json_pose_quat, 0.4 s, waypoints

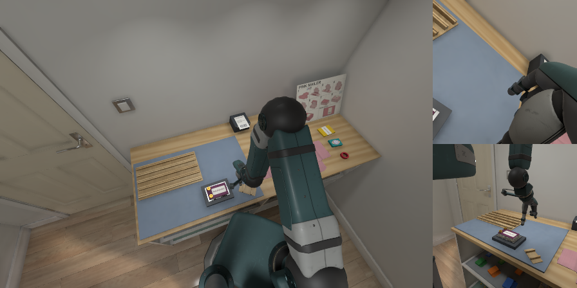R 377 263 165, 1 -2 -100, 77 64 0, 72, tips 15 -12 123, 15 106 124, 6 43 74. Base. Head 26 57. Camera 3 204 1023, 48 24 -84, 44 -90 0
{"arm": {"position": [0.377, 0.263, 0.165], "rotation": [0.010, 0.427, 0.904, -0.005], "gripper": 0.072, "thumb": [0.015, -0.012, 0.123], "index": [0.015, 0.106, 0.124], "middle": [0.006, 0.043, 0.074]}, "base": [0.000, 0.000, 0.000], "head": [0.456, 1.001]}

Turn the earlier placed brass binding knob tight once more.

{"done": true}
